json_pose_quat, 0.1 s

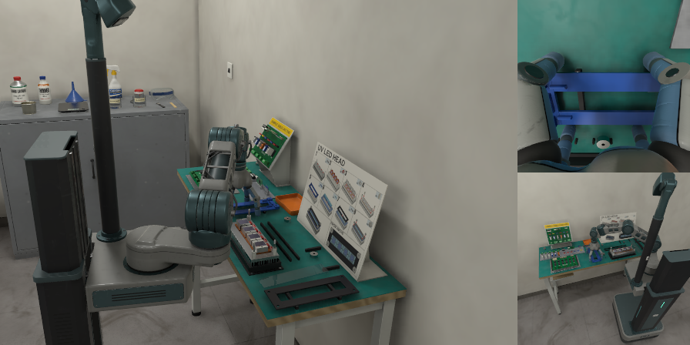R 372 433 19, 0 0 -100, 81 -59 0, 150, tips 0 -84 157, 84 0 158, 0 84 158, -84 0 157. Base. Camera 92 -1200 792, 20 91 -36, 98 -20 3
{"arm": {"position": [0.372, 0.433, 0.019], "rotation": [0.001, -0.892, -0.453, 0.001], "gripper": 0.150, "thumb": [0.000, -0.084, 0.157], "index": [0.084, 0.000, 0.158], "middle": [0.000, 0.084, 0.158], "ring": [-0.084, 0.000, 0.157]}, "base": [0.000, 0.000, 0.000]}

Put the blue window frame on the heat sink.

{"arm": {"gripper": 0.142, "thumb": [0.000, -0.078, 0.157], "index": [0.079, 0.000, 0.158], "middle": [0.000, 0.079, 0.158], "ring": [-0.079, 0.000, 0.157]}}
